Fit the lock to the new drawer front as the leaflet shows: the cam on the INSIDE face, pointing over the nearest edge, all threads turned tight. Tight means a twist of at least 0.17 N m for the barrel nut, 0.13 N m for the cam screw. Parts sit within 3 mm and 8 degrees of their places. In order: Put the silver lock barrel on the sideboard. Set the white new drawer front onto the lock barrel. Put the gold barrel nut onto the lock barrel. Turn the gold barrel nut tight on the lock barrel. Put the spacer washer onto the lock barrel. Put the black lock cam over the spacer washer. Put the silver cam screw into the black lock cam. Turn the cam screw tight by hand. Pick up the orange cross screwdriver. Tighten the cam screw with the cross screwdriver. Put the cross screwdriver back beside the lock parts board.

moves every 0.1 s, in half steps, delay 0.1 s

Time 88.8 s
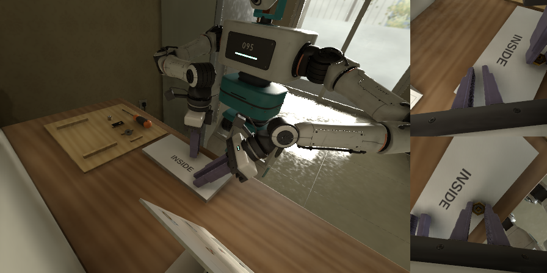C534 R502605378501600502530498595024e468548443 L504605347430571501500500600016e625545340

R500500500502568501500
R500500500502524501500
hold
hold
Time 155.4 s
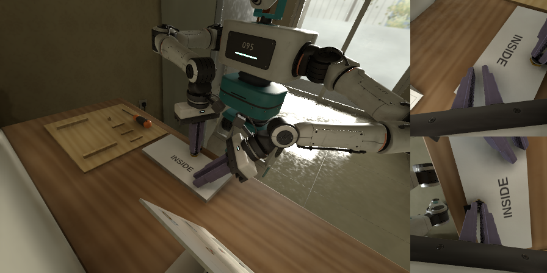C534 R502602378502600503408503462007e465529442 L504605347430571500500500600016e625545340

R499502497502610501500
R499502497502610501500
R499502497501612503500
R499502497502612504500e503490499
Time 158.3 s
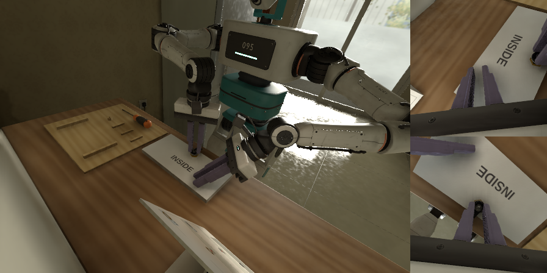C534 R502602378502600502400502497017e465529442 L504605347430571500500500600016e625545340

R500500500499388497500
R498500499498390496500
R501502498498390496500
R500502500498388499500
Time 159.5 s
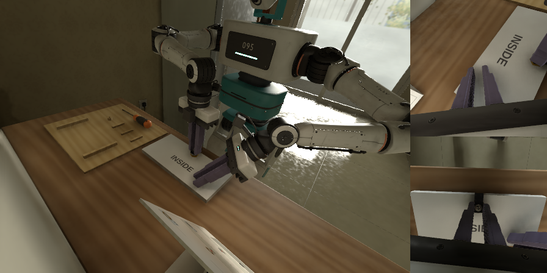C534 R502602378502600502577500436017e465530442 L504605347430571500500500600016e625545340

R498500499497396498491
R498502499498436499500
R500502500500478500500
hold
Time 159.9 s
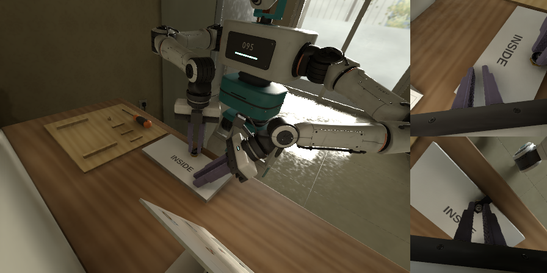C534 R502602378502600502600498500017e465531442 L504605347430571500500500600016e625545340

hold
R500500500500500500497
hold
hold
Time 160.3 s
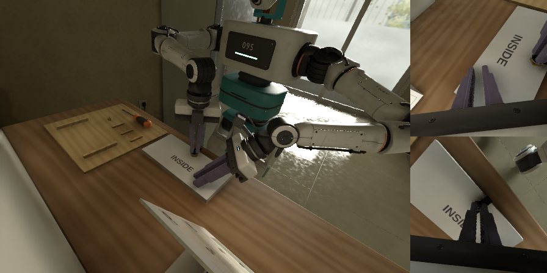C534 R502602378502600502600498501007e465531442 L504605347430571500500500600016e625545340

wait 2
R500500500502546501500
R500500500502594501500
R500500500503610502500
R500500500503610502500
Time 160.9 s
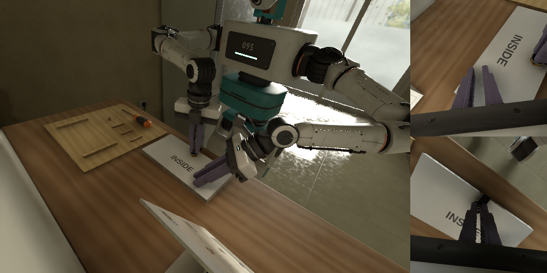C534 R502602378502600502591499458008e465530442 L504605347430571500500500600016e625545340

R500500500502612501500
R500500500502612501500
R500500500502610501500
R501500498502610501500
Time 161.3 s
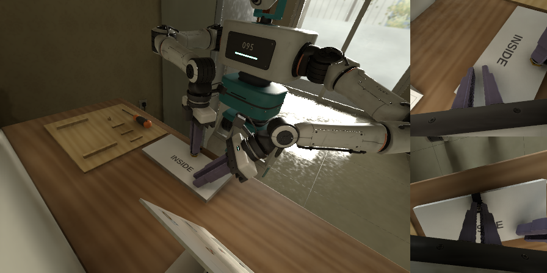C534 R502602378502600502529501404008e465530442 L504605347430571500500500600016e625545340

R501500498502612501500
R501500498502612501500
R501500498502612501500
R501500498502610501500
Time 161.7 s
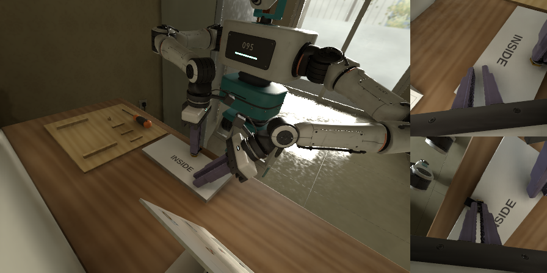C534 R502602378502600502449502414008e465530442 L504605347430571500500500600016e625545340

R501500498502610501500
R501500498502612501500
R499500497502612501500
R499500497503610502500e501492498
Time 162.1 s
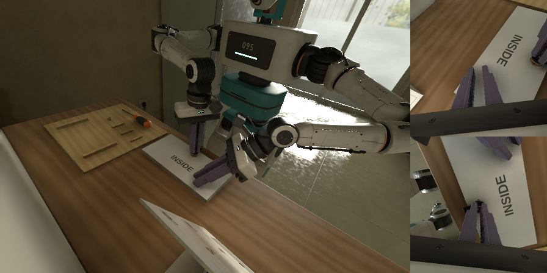C534 R502602378502600502404502471008e465530442 L504605347430571500500500600016e625545340

R499500497503610502500
R499500497501612503500
R499500497501612503500
R499500497501612503500
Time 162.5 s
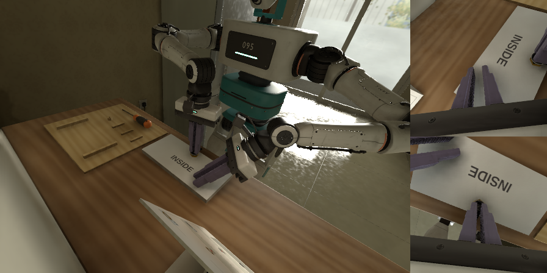C534 R502602378502600502420500560008e465528442 L504605347430571500500500600016e625545340

R499500497502612501500
R498500499502610501500
R498500499503610502500
R498500499502612504500
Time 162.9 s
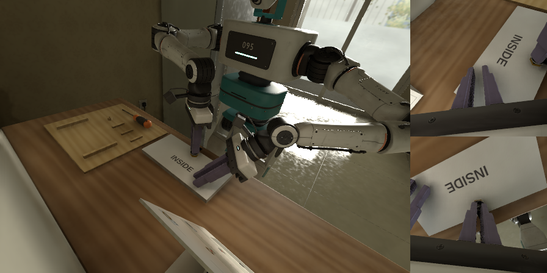C534 R502602378502600502481499598008e465528442 L504605347430571500500500600016e625545340

R498500499502612504500
R498500499502604501500
R500500500502564501500
R498500499502524501500
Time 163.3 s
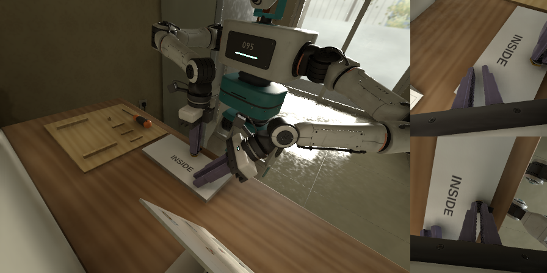C534 R502602378502600502558497581008e465527442 L504605347430571500500500600016e625545340

R498500499500504500500
hold
hold
R500500500500500500510
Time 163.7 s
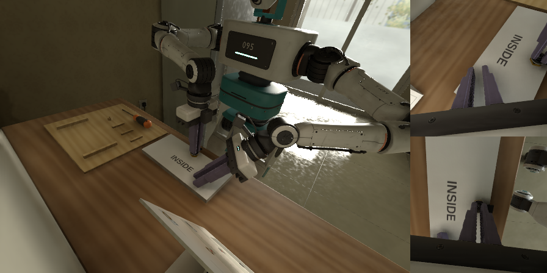C534 R502602378502600502566497575007e465527442 L504605347430571500500500600016e625545340

hold
hold
hold
R498498499
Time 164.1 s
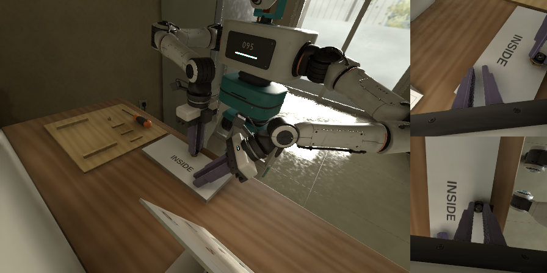C534 R502602378502600502567497575017e465527442 L504605347430571500500500600016e625544340

R498476499502496501500
R493456503502488501505
R478460518507458505500
R456474535513426509505
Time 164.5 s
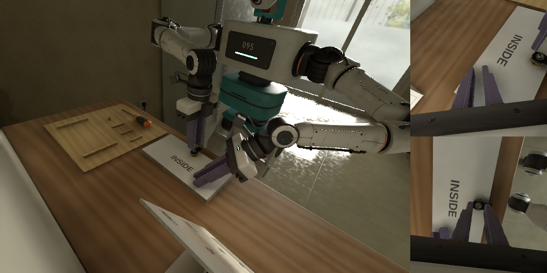C534 R500595379500600504555497584022e465523443 L504605347430571500500500600016e625545340

R444486542518410510500
R442490542520404509506
R443492543524402507500
R442492545529404503505
